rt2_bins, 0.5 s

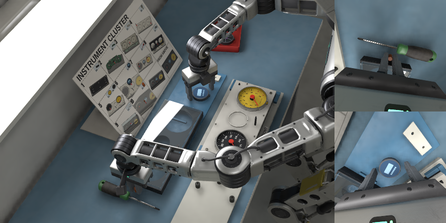R 490 4 13, 0 -1 -100, -65 -76 1, 76. L 561 426 16, 0 0 -100, 99 -10 0, 12. Base. Camera 135 1038 1245, 27 -57 -77, -94 -34 -8

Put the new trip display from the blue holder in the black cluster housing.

0 128 128 128 128 128 128 162 128 128 128 128 128 128 236 128 128 128
